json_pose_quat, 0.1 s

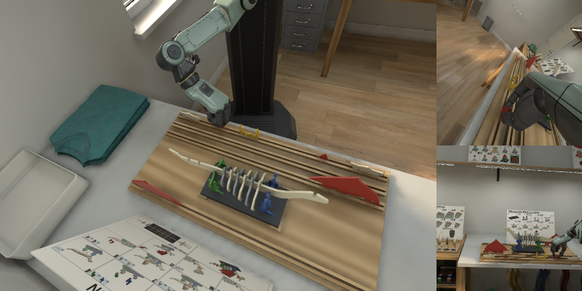R 464 -105 52, 15 -1 -99, 41 91 5, 4, tips 19 38 149, 21 70 150, 8 52 89, -14 49 80. Base. Camera 936 26 656, -52 -17 -84, -10 99 -14
{"arm": {"position": [0.464, -0.105, 0.052], "rotation": [0.073, 0.209, 0.975, 0.011], "gripper": 0.004, "thumb": [0.019, 0.038, 0.149], "index": [0.021, 0.070, 0.150], "middle": [0.008, 0.052, 0.089], "ring": [-0.014, 0.049, 0.080]}, "base": [0.000, 0.000, 0.000]}

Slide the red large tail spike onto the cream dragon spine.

{"arm": {"position": [0.465, -0.105, 0.052], "gripper": 0.000, "thumb": [0.020, 0.048, 0.146], "index": [0.022, 0.061, 0.148], "middle": [0.008, 0.052, 0.085], "ring": [-0.014, 0.049, 0.076]}}
